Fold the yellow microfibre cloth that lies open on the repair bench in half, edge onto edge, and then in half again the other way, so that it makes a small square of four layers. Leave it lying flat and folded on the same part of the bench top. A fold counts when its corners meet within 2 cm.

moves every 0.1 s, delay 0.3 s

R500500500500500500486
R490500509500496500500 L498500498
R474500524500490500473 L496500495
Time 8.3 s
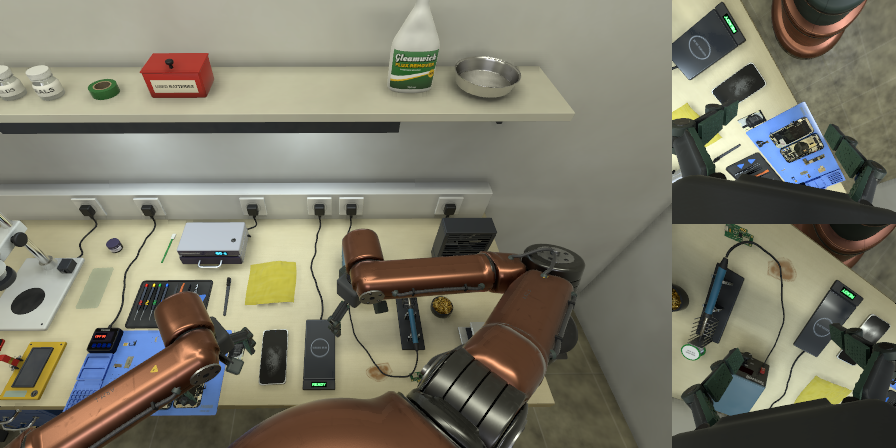C550 R514714355500600500430500429138e603650342 L438706315500600500430500429138e379650248

R460499538500485500500 L490500490
R454499544500483500469 L485500485
R453499544500483500500 L480500480
R454499543501483501473 L477499476
R454500543501483501500 L475499475
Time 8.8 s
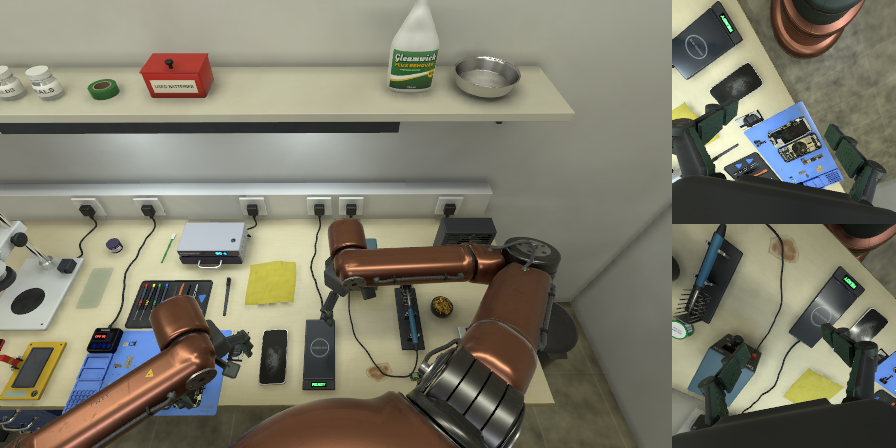C550 R505714364500600500439500421115e595652347 L436706312500600500430500429138e378650246

R454502543501482501478 L474500474
R454503543501482500500 L475500475
R455505543501483500480 L477500477
R457508542501484501500 L482500481
R458513541501484501484 L487500487
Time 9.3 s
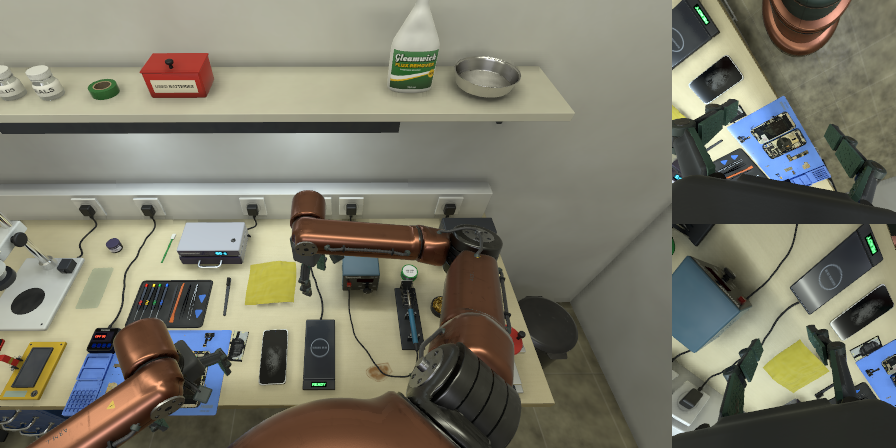C550 R484715384500600499463499407075e572656359 L426706302500600500430500429138e371650234

R461518538501485501500 L493500492
R463523536502486501485
R467526532502487501500
R470528529502488501492
R474526525501490501500
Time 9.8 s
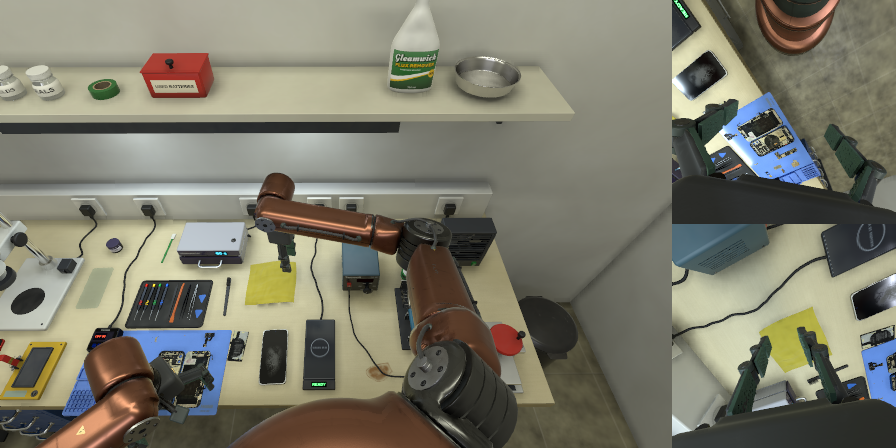C550 R463721404501600499489499401044e543658366 L419706295500600500430500429138e366649223

R478523521501492501497
R485517515501494500500
R491511509
R496506504
hold
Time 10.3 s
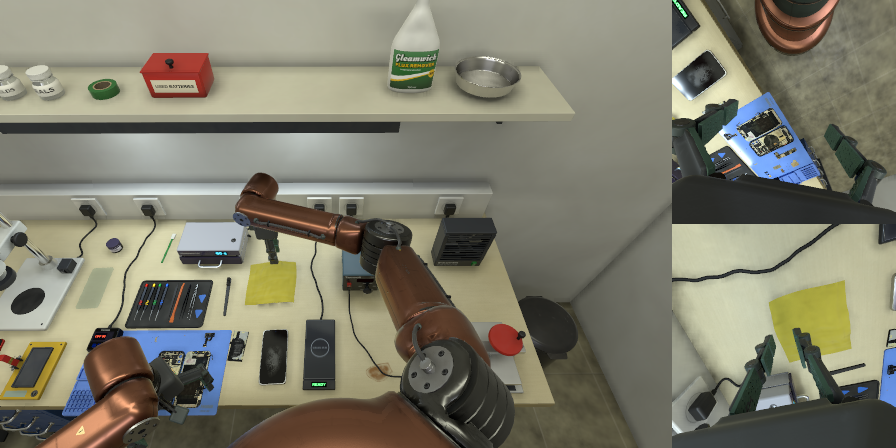C550 R452732415500600499505499400034e525658365 L419706295500600500430500429138e366649223

R500501500501500501500
hold
hold
R500501500500500500496
R499508500
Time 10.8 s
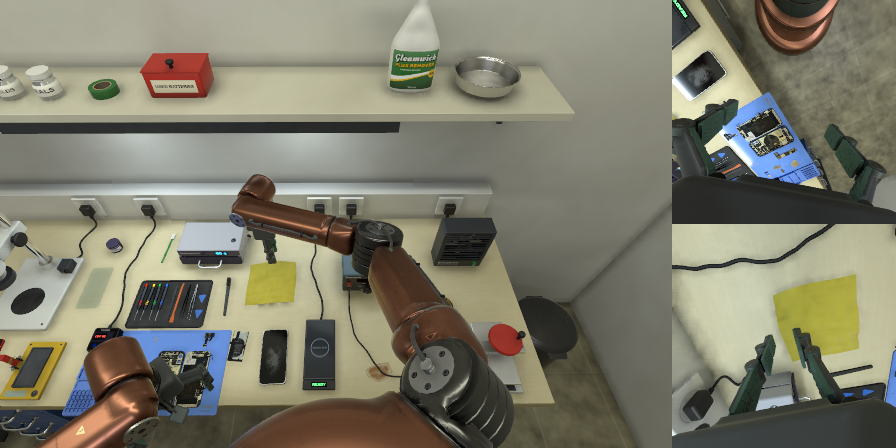C550 R450733416500600500506500400034e523659364 L419706295500600500430500429138e366649223

R497515500500499500492
R496520499
R497521499
R498520500
R499517500
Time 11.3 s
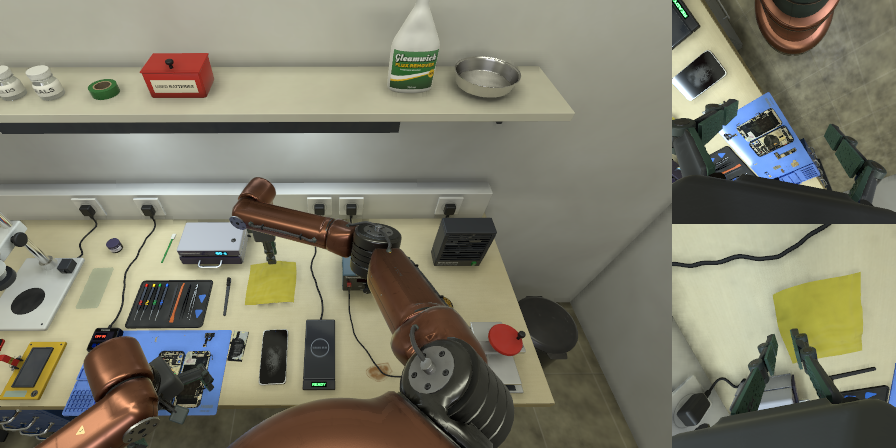C550 R450738416500600500507500400026e521660363 L419706295500600500430500429138e366649223

R500510500
R500504500
hold
hold
R500501498500500500493
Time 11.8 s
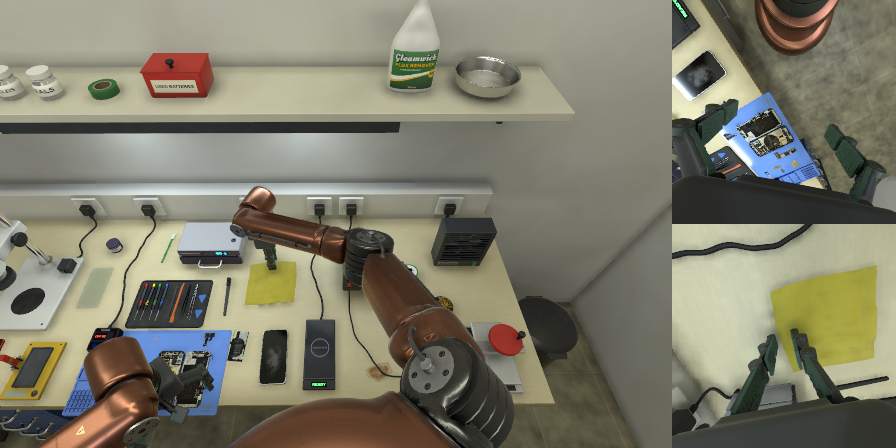C550 R449744416500600500507500400026e518662362 L419706295500600500430500429138e366649224

R500502496500500500487
R500502495
R501502496500500500489
R501502496
R501502496
R501502495500500500495
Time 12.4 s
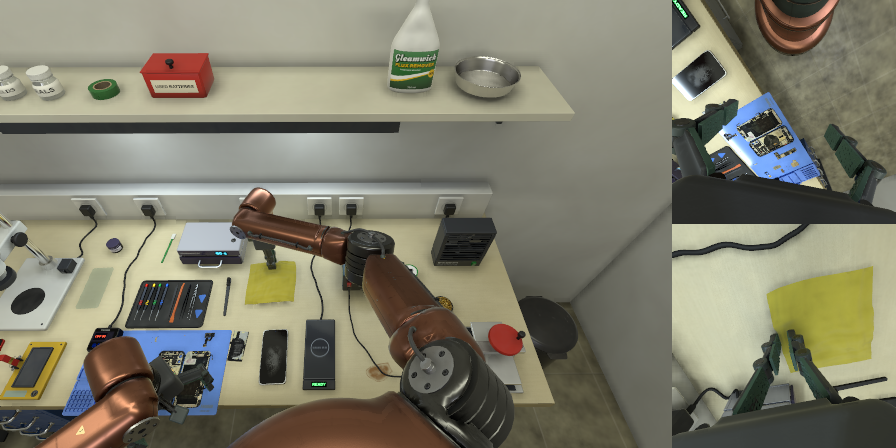C550 R449744415500600500507500400013e519663362 L419706295500600500430500429138e366649224

R501502495
hold
hold
hold
R500501499501500500500
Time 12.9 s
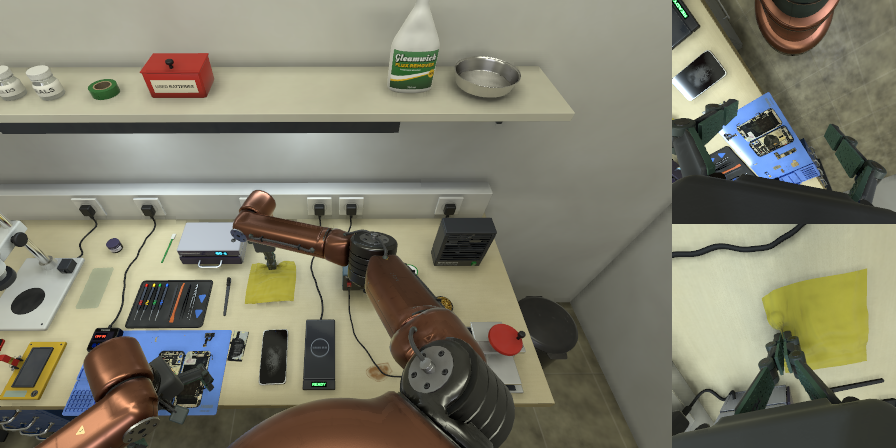C550 R449745414500600500507500400002e521664362 L419706295500600500430500429138e366649224

R501495498506500500500
R501489496512500501500
R501484493517500501500
R501484490518500502500
R501486487519500501500
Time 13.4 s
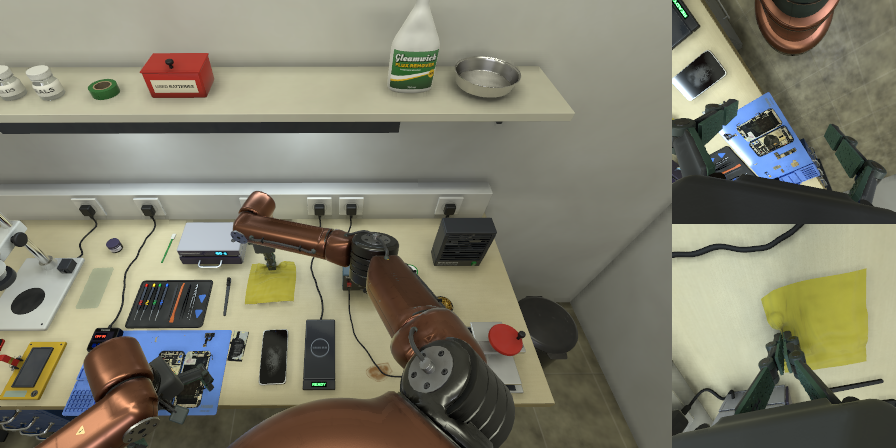C550 R449744413500600504507504400002e525665361 L419706295500600500430500429138e366649223

R501489485519500501500
R501492482519500501500
R501494480519500502500
R501496480518500502500
R501498482516500501500
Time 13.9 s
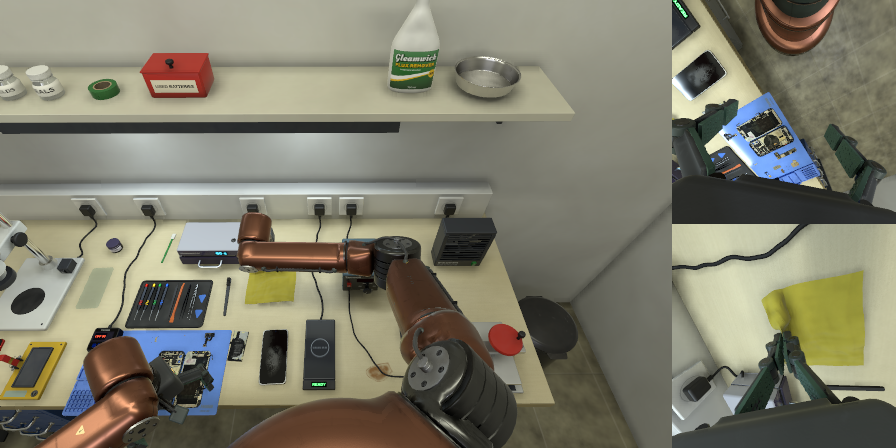C550 R450738408498595530507530405002e535667361 L419706295500600500430500429138e366649223

R501499487511500501500
R500499493506500500500
hold
R500500499501500500500
hold
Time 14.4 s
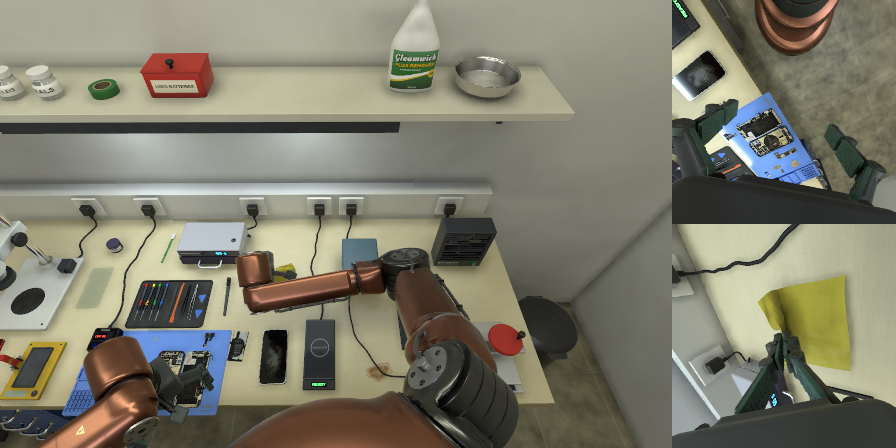C550 R450736400496584554506554416002e541673357 L419706295500600500430500429138e366649224

hold
hold
hold
R501500487503500500500
R502501474507500500500
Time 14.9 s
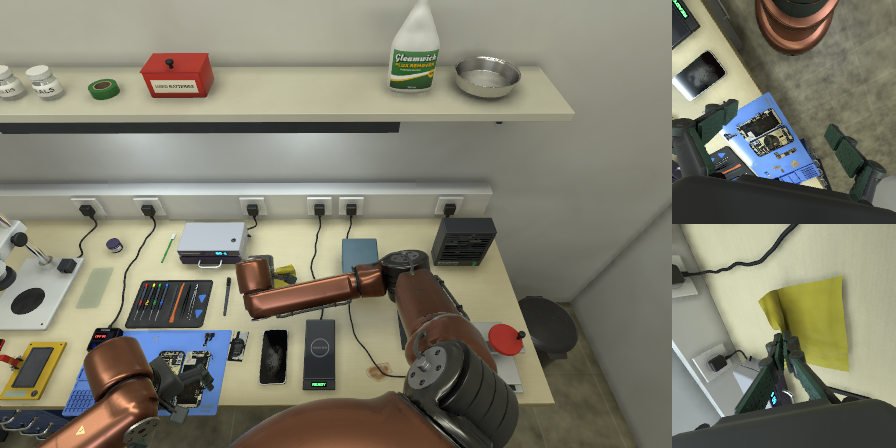C550 R450736400496583555506556417002e541674357 L419706295500600500430500429138e366649224

R503502464510500501500
R503503463510500501500
R503507466508500500500
R502511470505501500500
R501516478e497510491
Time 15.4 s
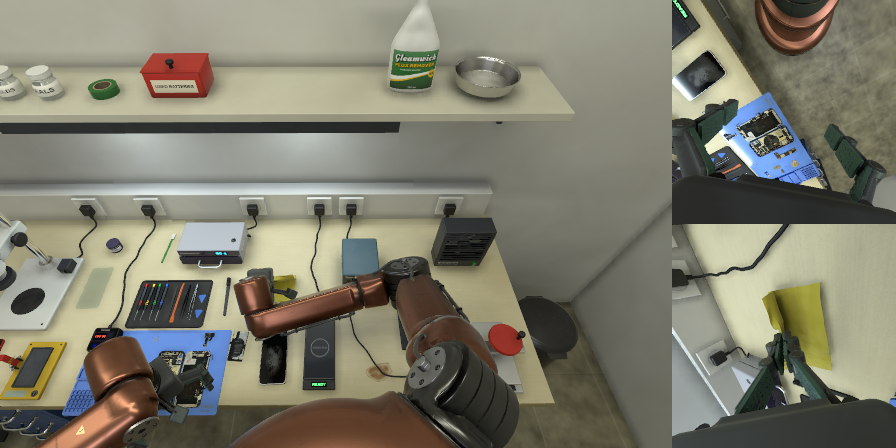C550 R451737391495578562505562422002e542677354 L419706295500600500430500429138e366649224

R501518487501500500500
R500513495
hold
hold
hold
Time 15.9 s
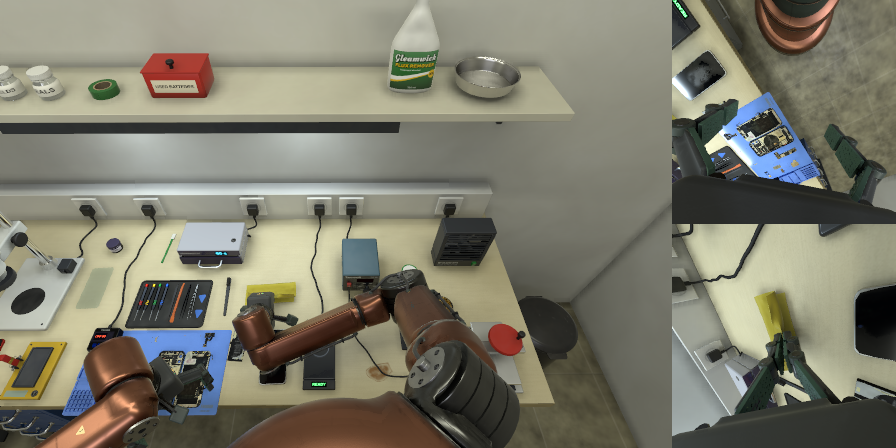C550 R451743380496574567505567426002e541683349 L419706295500600500430500429138e366649223

hold
R501498500500500500510
R501496499500500500522
R500493498
R500492495499501500517
R500487491494503500500
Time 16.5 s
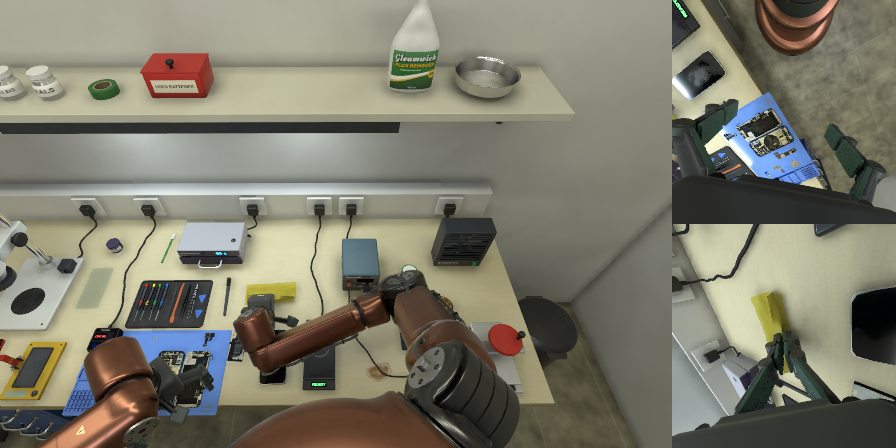C550 R452743380495574567505567426009e541683349 L419706295500600500430500429138e366649223

R500484487488506500500
R499482492483512500500
R498483500479519500496
R498485508478524502500
R497488511479526503493
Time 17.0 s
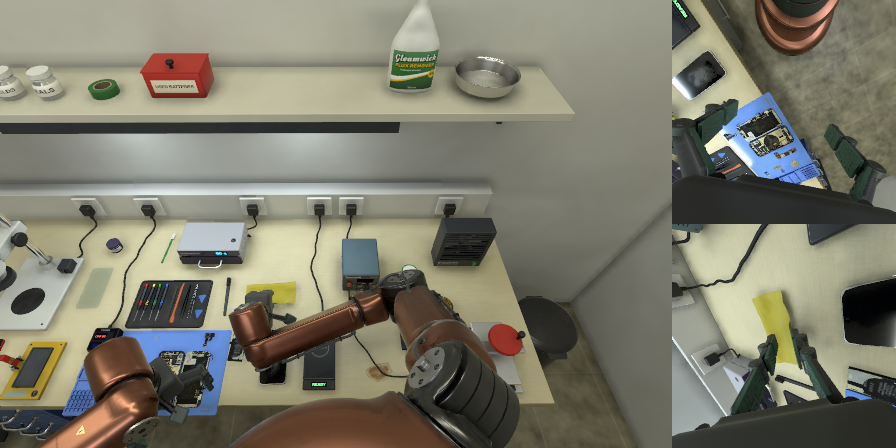C550 R452737376499582557500557418025e540683350 L419706295500600500430500429138e366649224

R499492513482528505500
R498493514485530506497
R499496515488531506500
R499498516490532506496
R499500515492532506500
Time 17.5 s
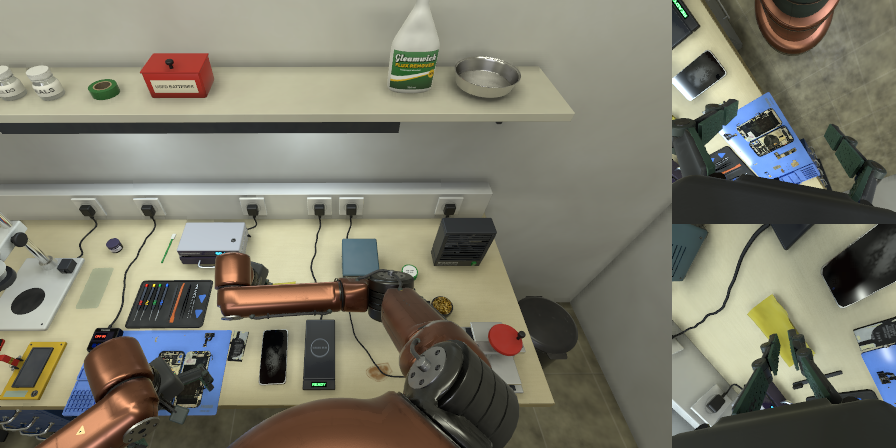C550 R451732381511596527461529412015e530683349 L419706295500600500430500429138e366649224

R500501516494532506497
R500502515495532506500e491501497
R500502515496533506500e493502497
R500502515497533507500
R500503514498533507493
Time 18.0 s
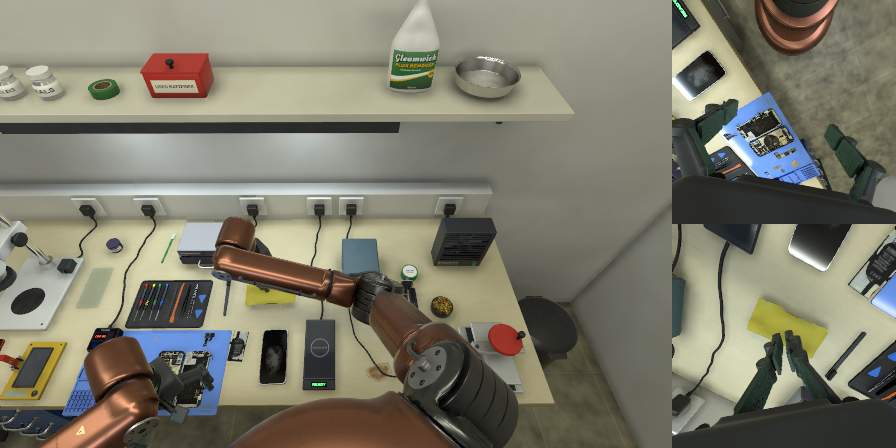C550 R450732388511599509424514436007e524683347 L419706295500600500430500429138e366649224

R501502513499530507500
R500502510499525506500
R501501508500517504500
R500501504500510502500
R500500502
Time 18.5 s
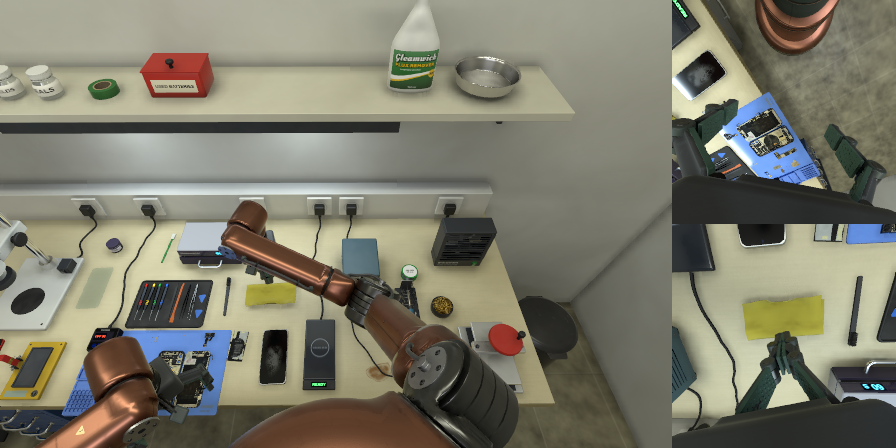C550 R450733394503600501402503480000e521685345 L419706295500600500430500429138e366649223

hold
hold
R500499500500500500500
R500502499500500500510
R500512498500501500509
R501524496
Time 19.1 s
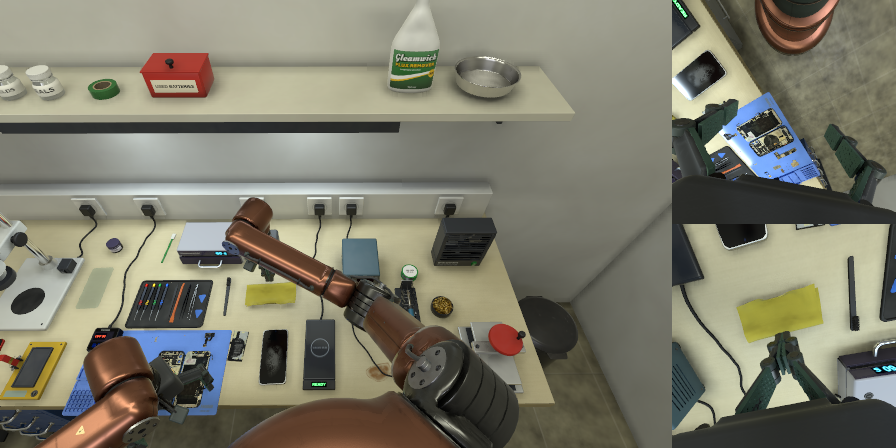C550 R450734396500600500400500493000e521686344 L419706295500600500430500429138e366649223

R501529497
R501526498
R500516500
R500506499
R498491499
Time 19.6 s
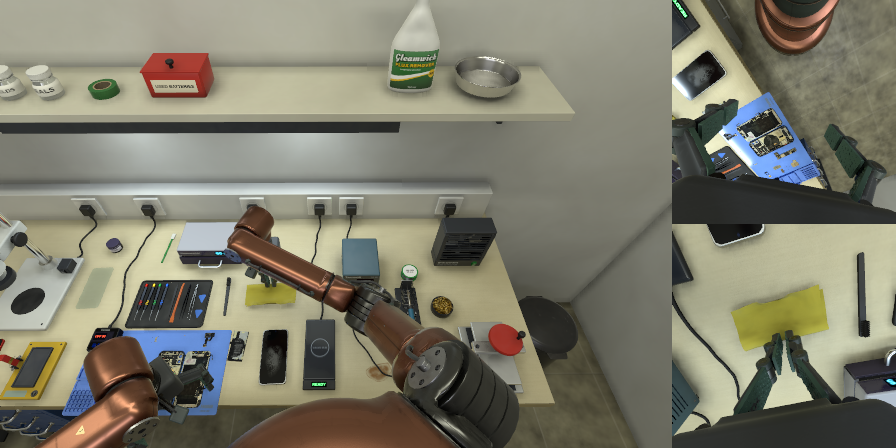C550 R451743395500600500400500494008e521688342 L419706295500600500430500429138e366649223

R496481498500500500508
R488474497
R480475495500500500520
R470480492
R465485491500500500511
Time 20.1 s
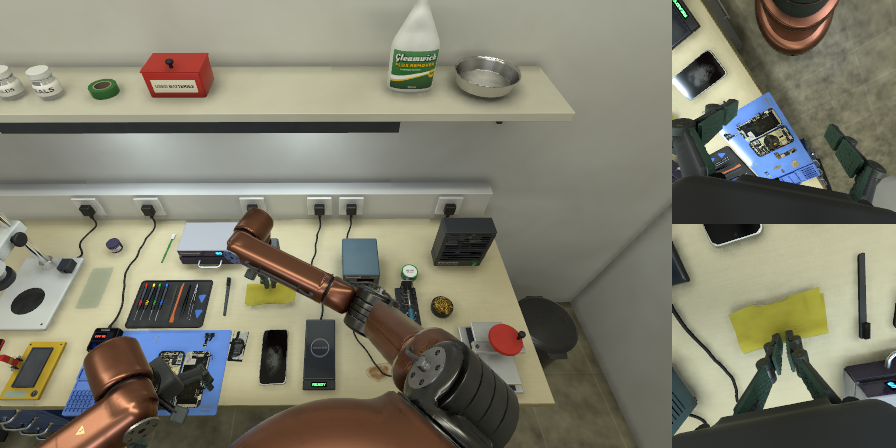C550 R450740394500600500400500494011e521688342 L419706295500600500430500429138e366649223

R470496491
R479506493
R490510497
R496508499
hold
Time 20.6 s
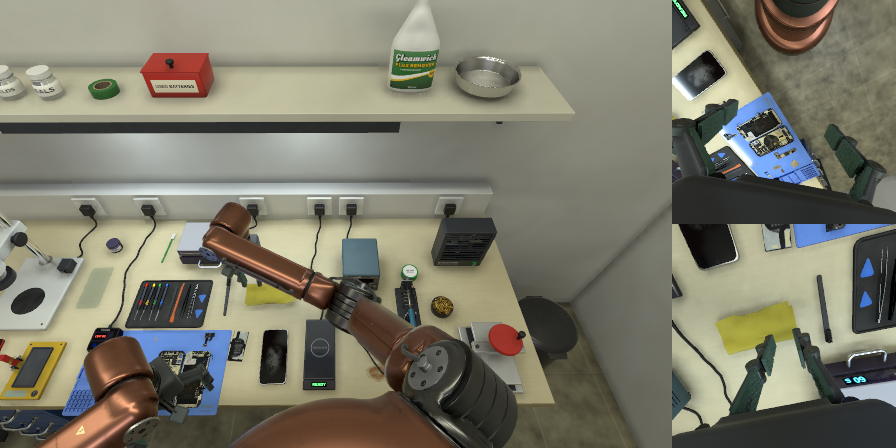C550 R436735391500600500400500494032e509684342 L419706295500600500430500429138e366649224

hold
hold
hold
R498509501500500498500
R496517502500501496500
R495521501
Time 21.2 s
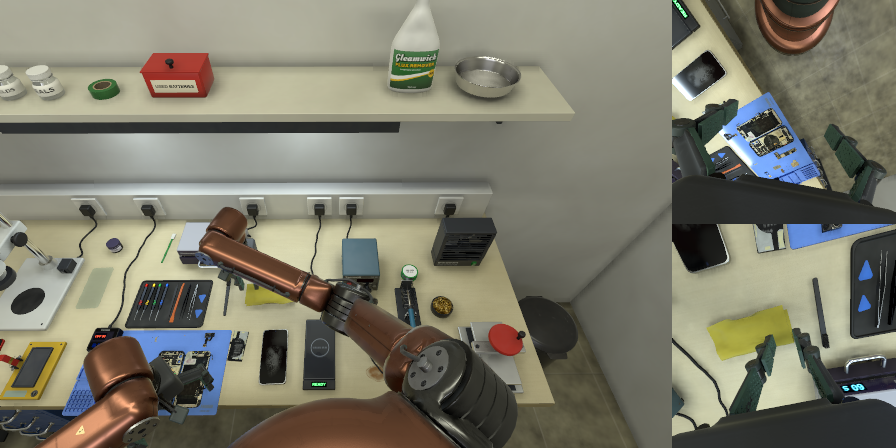C550 R435737391500600500400500494032e508684342 L419706295500600500430500429138e366649224

R497518500
R499512499
R501505500501500500492
R503503500
R505503500500500500485
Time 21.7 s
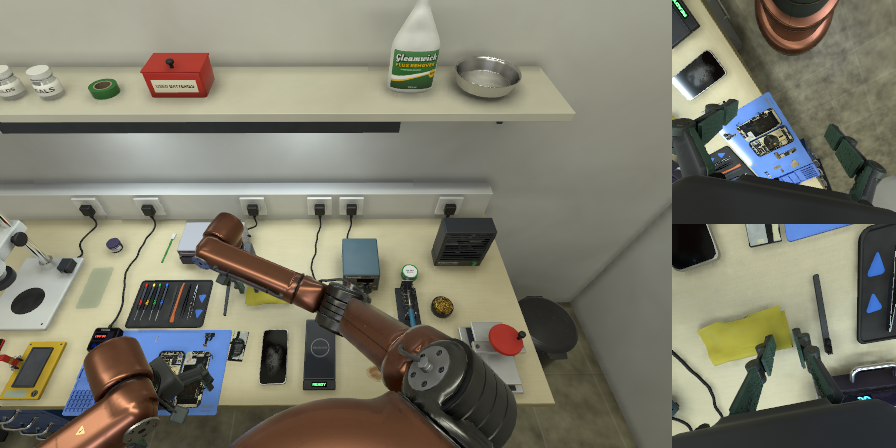C550 R434744391504600500400504495032e505683341 L419706295500600500430500429138e366649223

R506503500
R506503500500500500491
R507503500
R507503500500500500494
R507503500500500500495e508501502
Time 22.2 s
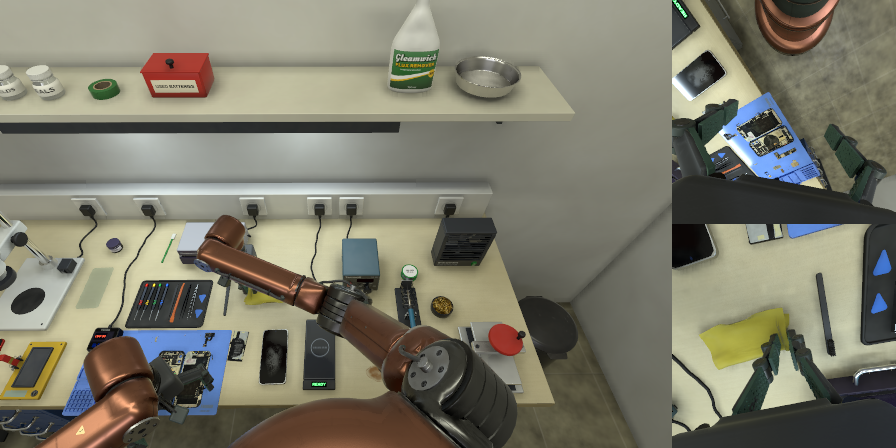C550 R435744391503600500400503495015e506684341 L419706295500600500430500429138e366649224

R507503500 L500500500
R506503500
hold
hold
hold
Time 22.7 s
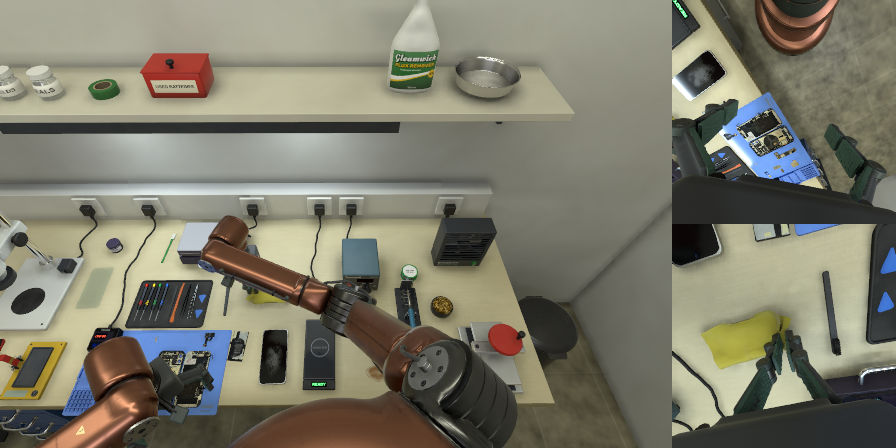C550 R437744392503600501400504495008e508684341 L419706295500600500430500429138e366649224

R504493500499500505500
R506483500499500512500
R508474500498500517500
R510470500498500519500
R513471501498500521500
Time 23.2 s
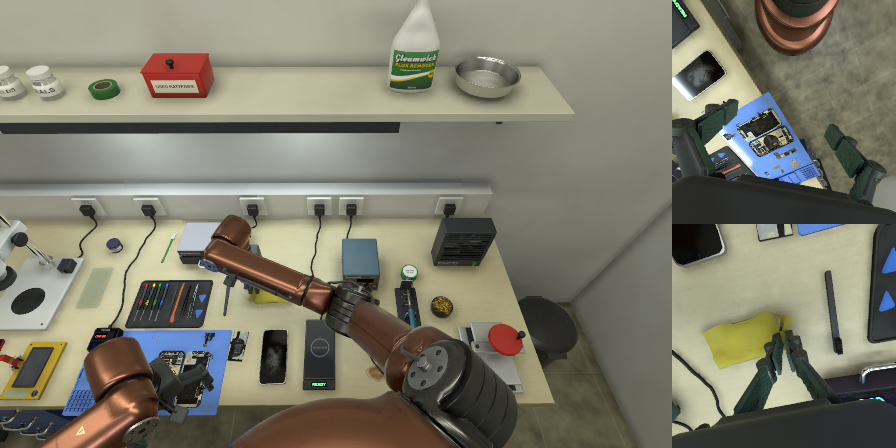C550 R438743391500600500400500495007e510685341 L419707295500600500430500429138e366649223

R515473501499500522500
R519475502499500522500
R523477501498500522500
R527482501498500522500
R529487502498500522500
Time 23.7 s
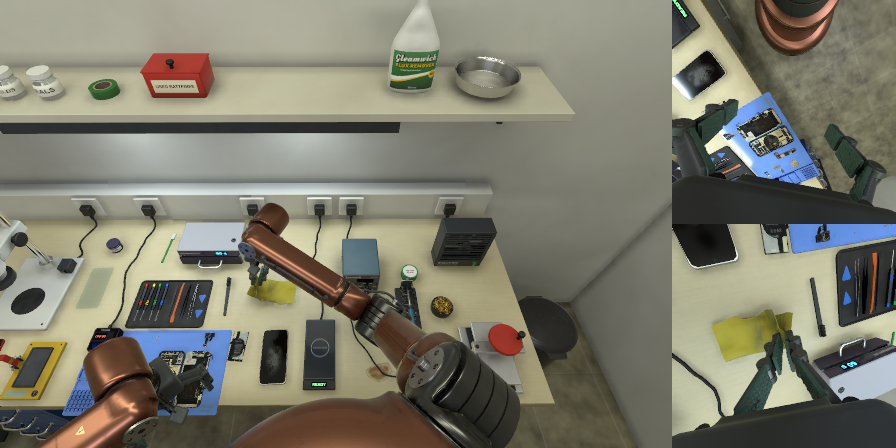C550 R444730392466594499406466495007e531694337 L419707295500600500430500429138e366649223

R530495502499500520500
R527500502499500517500
R520503501499500512500
R512502500
R505501500500500502500
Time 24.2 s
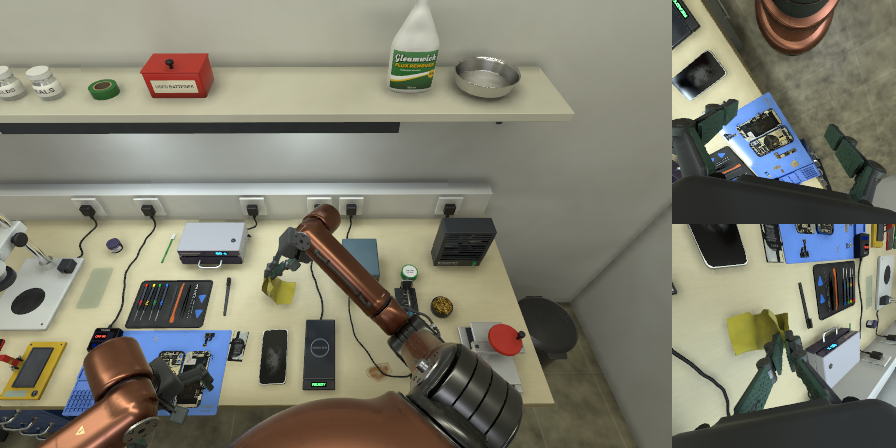C550 R456725392438578497422438496007e549701326 L419707295500600500430500429138e366649223

hold
hold
hold
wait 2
R507507501
R513515501
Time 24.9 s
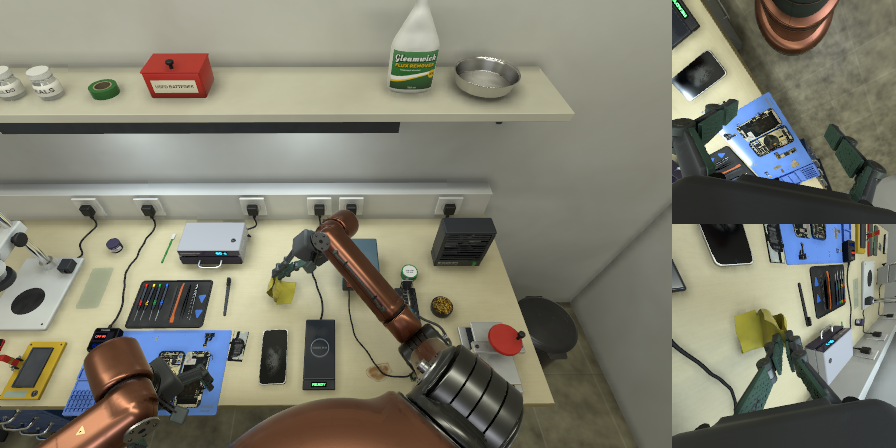C550 R460726393433575497426433496007e552702324 L419707295500600500430500429138e366649223

R517522501
R515523501
R511524500
R509524499
R506523499
R505520499
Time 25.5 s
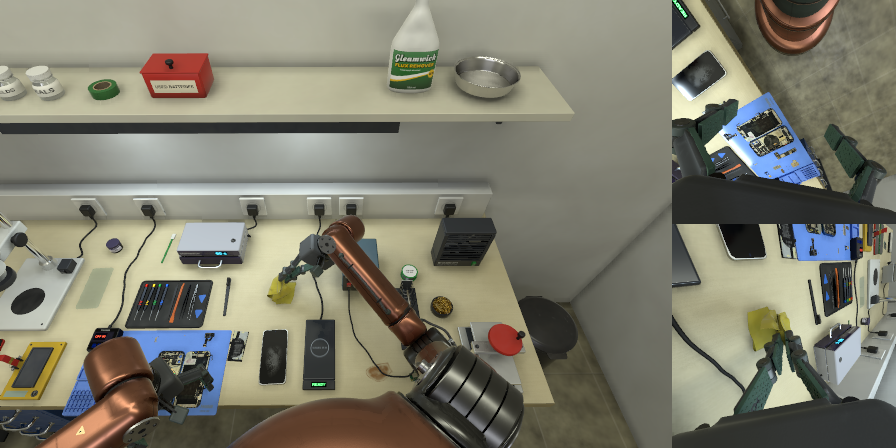C550 R465733393433574496426433496007e556703321 L419707295500600500430500429138e366649223

R502513500
hold
R500501500
hold
hold
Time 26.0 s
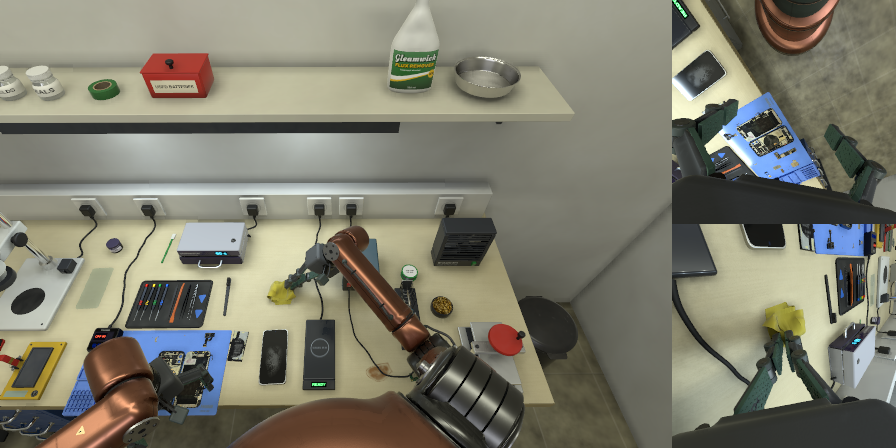C550 R467742393433574496426433496007e556704319 L419707295500600500430500429138e366649223

R500498499500500500507
R500496499500500500519
R502494499
R504493500
R508489499500500495500
R509483499501501490495
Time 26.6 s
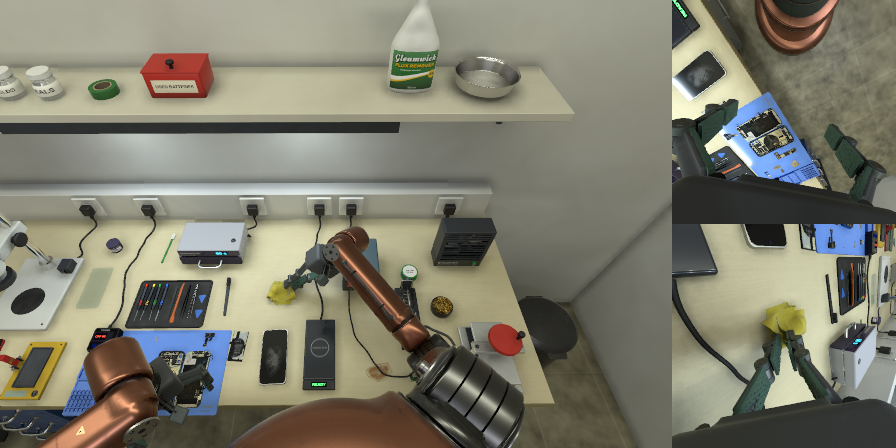C550 R467741393433575497426433496020e557704319 L419707295500600500430500429138e366649223

R505479498501503483500
R498480498500507478494
R490483499499509475500
R485486501499510474492
R480491502499509474500
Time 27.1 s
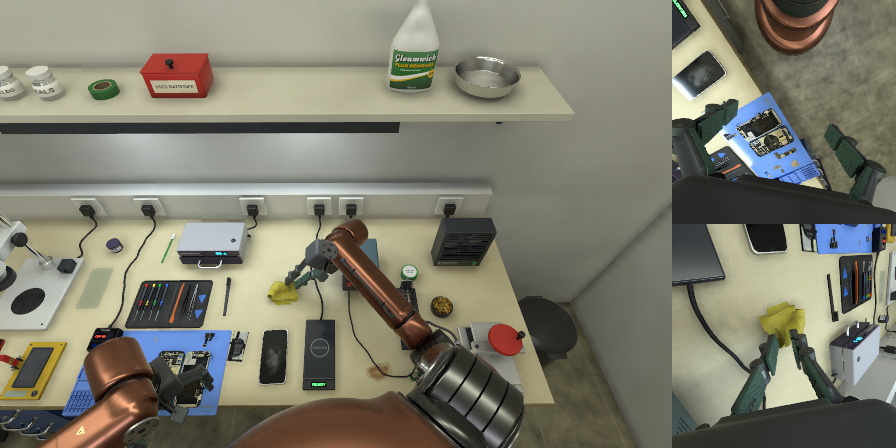C550 R470735392445583499417445498020e556701324 L419707295500600500430500429138e366649223

R475495501498508474484
R472499501498505475500
R473502500498502479500
R481502501499500485500
R489501500499500491500
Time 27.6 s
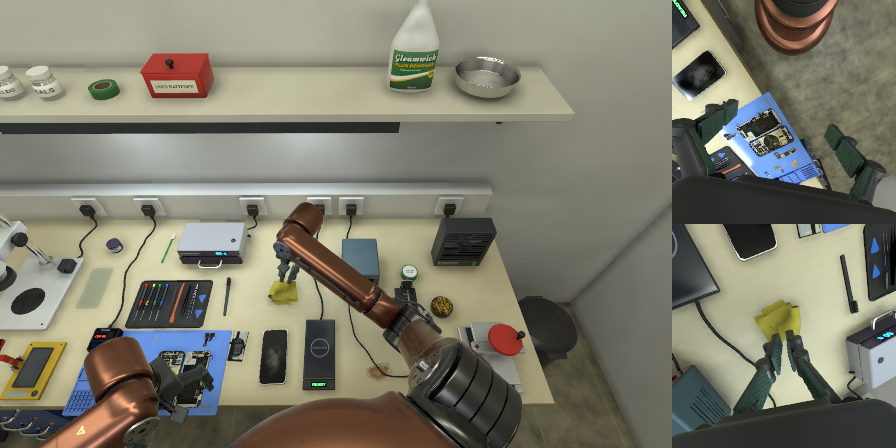C550 R463731393478597502403478510008e541696335 L419707295500600500430500429138e366649223

hold
R498500499
hold
hold
hold
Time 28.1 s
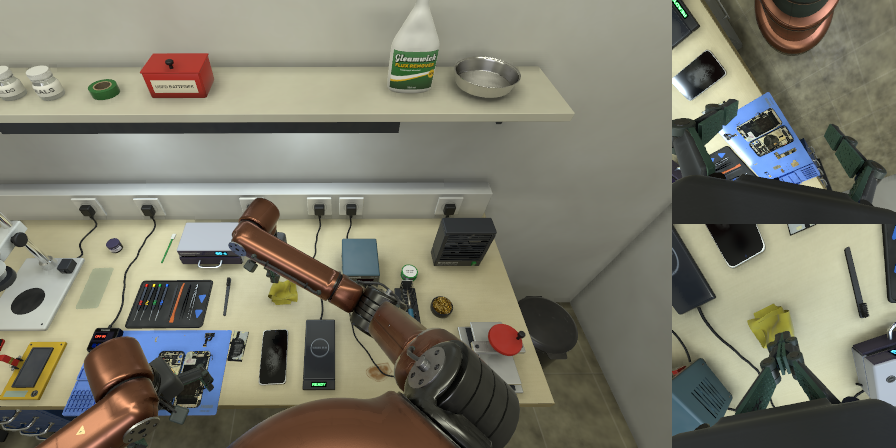C550 R455731393500600500401501512000e524689342 L419707295500600500430500429138e366649223

R507502492500492500513e513503500
R513503484500484500526e530500505
R518505477500478500500e543495511
R519505476500476500535e547488515
R519510476500476500500e544486514
R517514478499478500500e539487511
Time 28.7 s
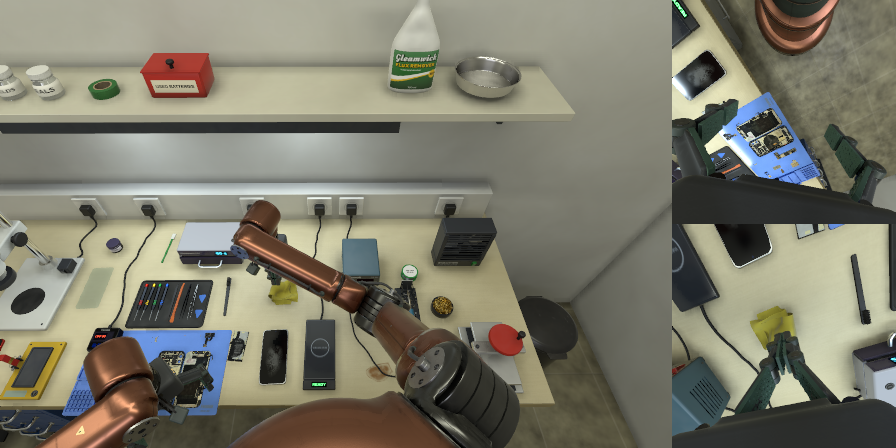C550 R458732389500600500400500501007e533688344 L419707295500600500430500429138e366649223

R512520485499486500500e525493505
R506524493499493500500
R501523498
R500519500499500501494
R499512499
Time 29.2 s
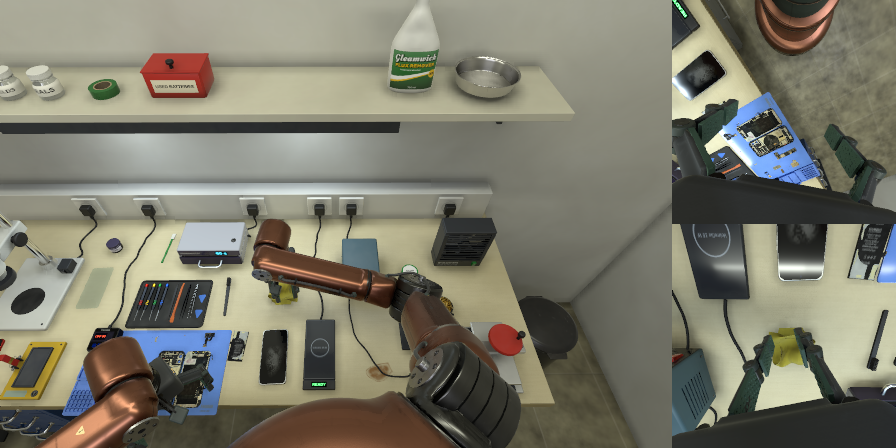C550 R465738381500600501405501470038e547684347 L419706295500600500430500429138e366649223

R498506498500500500488
R496503498
R496502498
hold
R499502499
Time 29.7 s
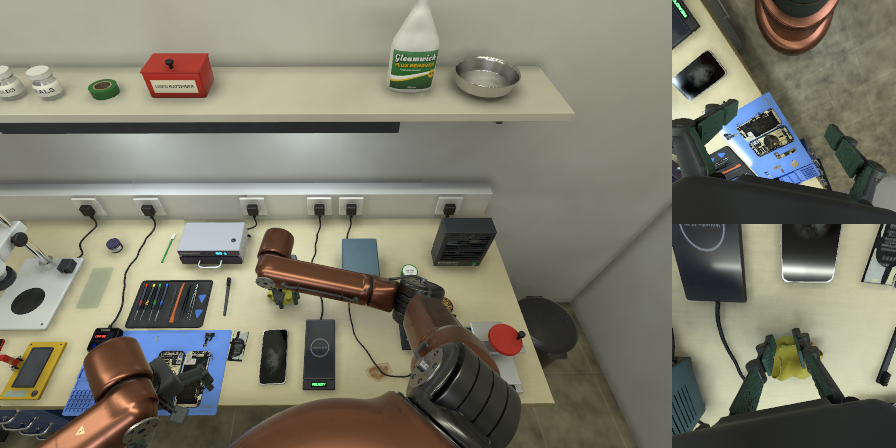C550 R464744380500600500405500469026e546686346 L419706295500600500430500429138e366649224

hold
hold
R500496499
R500489499
R500482500
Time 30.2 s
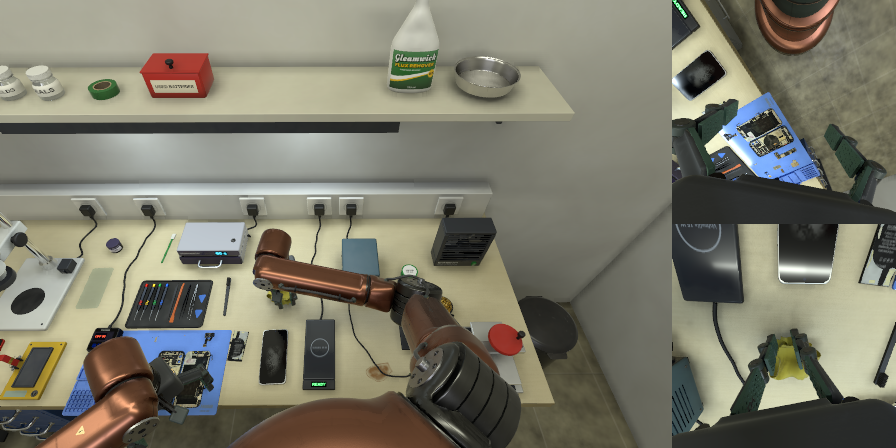C550 R463744380500600500405500469026e546686346 L419706295500600500430500429138e366649224

R499478501500501500492
R494477505500506500500
R489479510500513500483e487491510
R482484516500520500500e479491509
R480491520500524500486
